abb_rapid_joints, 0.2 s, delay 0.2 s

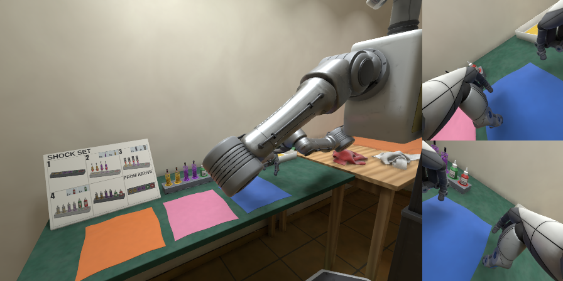R joints 37 7 -81 108 -1 -101 95, 436 134 74, 1 8 -100, 100 -1 1, 39, tips 12 13 134, 16 88 136, 7 47 80, -11 44 71. L joints -1 65 -44 134 7 -58 72, 436 307 74, 1 -9 -100, -100 1 -1, 39, tips 12 -13 134, 16 -89 135, 7 -47 80, -11 -43 71. Torso joints 795. Base. Camera -236 790 482, 87 -43 -25, -46 -89 -6
T_ROB_R: MoveAbsJ [37.3,6.8,-81.3,108.1,-1.2,-101.2,94.6], vmax, fine, tool0;
T_ROB_R: g_MoveTo 38.5;
T_ROB_R: Set_thumb [12.4,13.0,134.0];
T_ROB_R: Set_index [15.7,88.0,135.6];
T_ROB_R: Set_middle [6.8,47.4,79.9];
T_ROB_R: Set_ring [-10.7,43.6,71.0];
T_ROB_L: MoveAbsJ [-1.1,65.3,-44.0,133.5,6.6,-58.4,71.6], vmax, fine, tool0;
T_ROB_L: g_MoveTo 38.6;
T_ROB_L: Set_thumb [12.4,-13.2,134.1];
T_ROB_L: Set_index [15.7,-88.7,135.2];
T_ROB_L: Set_middle [7.0,-47.4,80.1];
T_ROB_L: Set_ring [-10.8,-43.2,71.5];
Set_torso [795.1];
Set_base [0.0,0.0,0.0];

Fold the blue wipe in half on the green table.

T_ROB_R: MoveAbsJ [36.0,2.7,-85.0,101.4,-3.8,-98.5,97.6], vmax, fine, tool0;
T_ROB_R: g_MoveTo 38.6;
T_ROB_R: Set_thumb [12.6,13.4,134.2];
T_ROB_R: Set_index [15.8,88.2,135.6];
T_ROB_R: Set_middle [6.8,47.4,79.7];
T_ROB_R: Set_ring [-10.7,43.6,71.1];
T_ROB_L: MoveAbsJ [-7.1,66.4,-42.1,129.3,3.3,-50.4,71.7], vmax, fine, tool0;
T_ROB_L: g_MoveTo 38.7;
T_ROB_L: Set_thumb [12.3,-13.2,134.0];
T_ROB_L: Set_middle [7.0,-47.3,80.1];
T_ROB_L: Set_ring [-10.8,-43.2,71.6];
